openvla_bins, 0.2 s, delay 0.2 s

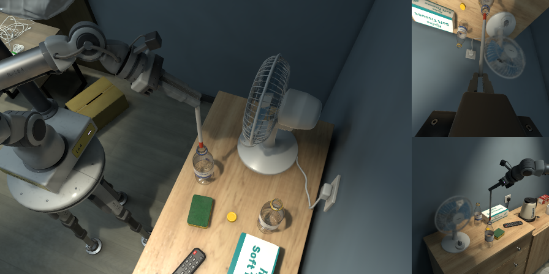R -25 -85 719, 79 37 49, 11 -87 48, 10. Camera 1032, -4 -49 -87

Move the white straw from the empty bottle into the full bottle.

147 141 119 128 129 130 30
